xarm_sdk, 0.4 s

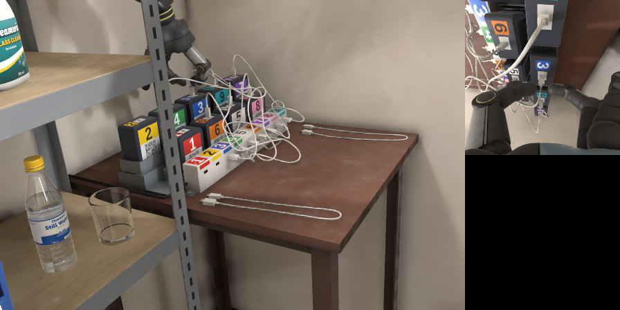R 860 -256 185, -9 -29 -95, 99 -13 -6, 19, tips 0 -23 157, 30 125 157, 0 20 160, -30 125 157. Base. Camera 191 822 484, 43 -82 -37, -90 -43 -9
arm.set_servo_cartesian([859.8, -256.0, 184.9, -176.5, 17.4, 83.7])
arm.set_gripper_position(109)
arm.move_thumb(0.0, -22.7, 157.4)
arm.move_index(30.3, 124.8, 156.7)
arm.move_middle(0.0, 20.1, 159.9)
arm.move_ring(-30.3, 124.8, 157.0)
base.move(0.0, 0.0, 0.0)

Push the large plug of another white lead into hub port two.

arm.set_servo_cartesian([858.2, -247.0, 230.3, -176.5, 17.4, 83.7])
arm.set_gripper_position(107)
arm.move_thumb(0.0, -22.5, 157.5)
arm.move_index(30.3, 124.7, 156.8)
arm.move_middle(0.0, 19.9, 160.0)
arm.move_ring(-30.3, 124.6, 157.2)
base.move(0.1, 0.0, 0.0)
